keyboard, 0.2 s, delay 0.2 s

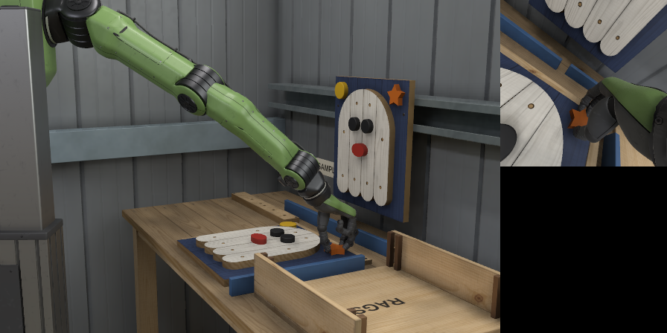R 202 450 1352, 2 100 -1, 90 -1 44, 27, tips 16 25 124, 24 68 125, 6 65 126, -10 43 56. Base. Camera 486, 0 19 98, 100 0 0

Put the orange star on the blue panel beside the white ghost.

> z5 thumb 0 -4 0 index 0 4 0 middle 0 3 0
